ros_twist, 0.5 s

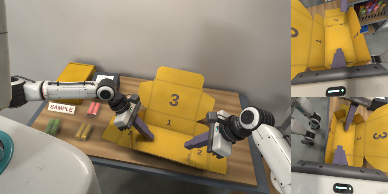R 445 -277 903, 7 51 -86, 99 9 13, 0. L 472 -127 833, 5 -63 -78, -100 -8 0, 0. Base. Camera 22 -256 1517, 67 23 -71, 36 -93 4

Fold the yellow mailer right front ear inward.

right_twist: {linear: {x: -0.141, y: -0.120, z: -0.053}, angular: {x: -0.24, y: -0.27, z: -0.07}}
right_gripper: {position: 0.000}
left_twist: {linear: {x: 0.000, y: 0.000, z: 0.000}, angular: {x: 0.00, y: 0.00, z: 0.00}}
left_gripper: {position: 0.000}
cmd_vel: {linear: {x: 0.000, y: 0.000}, angular: {z: 0.000}}
